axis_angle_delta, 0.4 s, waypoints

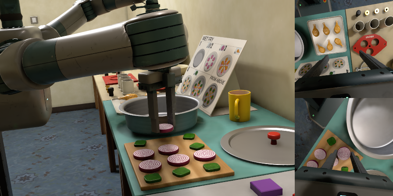R 461 -199 63, 0 0 -100, 86 50 0, 55. L 584 409 218, 0 0 -100, 0 100 0, 128. Base. Camera 244 -1159 391, 17 96 -24, 98 -20 -7

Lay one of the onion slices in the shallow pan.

right position: 1.3 9.4 4.6; rotation: 0.00 0.00 -1.00 10.7; gripper: 5.2
left position: 0.0 0.0 0.0; rotation: -0.98 0.22 0.00 0.1
base: 0.0 0.0 0.0
